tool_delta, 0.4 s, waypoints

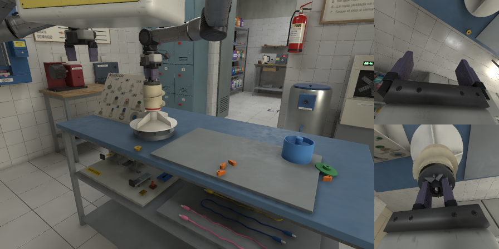R -168 116 1025, 0 100 1, 83 0 -56, 26. L -418 28 887, 0 100 0, 96 0 -29, 94. Base. Camera 404, 0 33 95, 100 -1 0

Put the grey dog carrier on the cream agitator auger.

R500500510500500500494 L500500500 B500500500
